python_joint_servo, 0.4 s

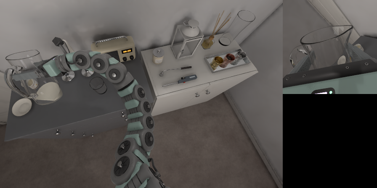R joints -29 12 27 22 -66 23 -15, 649 366 272, 14 98 -13, 83 -18 -52, 103. Torso joints 318. Base. Camera 274 -15 680, 35 -9 -93, -26 -97 0
arm.servo_j([-0.499, 0.218, 0.464, 0.379, -1.147, 0.397, -0.267])
arm.gripper.move(0.103)
torso.move(0.318)
base.move(0.000, 0.000, 0.000)

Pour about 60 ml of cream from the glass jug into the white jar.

arm.servo_j([-0.862, 0.182, 0.578, 0.366, -1.306, 0.259, 0.061])
arm.gripper.move(0.085)
